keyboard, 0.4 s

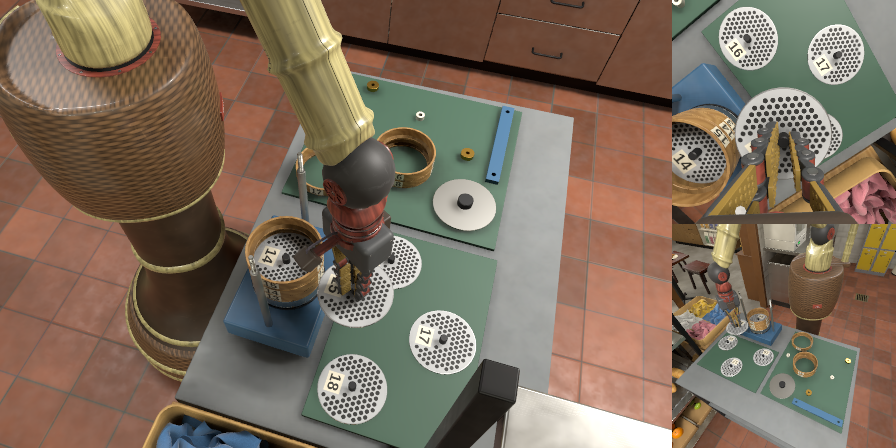R 29 764 379, 2 100 -1, 63 -2 -78, 11. Base. Camera 959, 0 84 54, 100 0 0

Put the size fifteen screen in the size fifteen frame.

> a78 r33 w61 x11
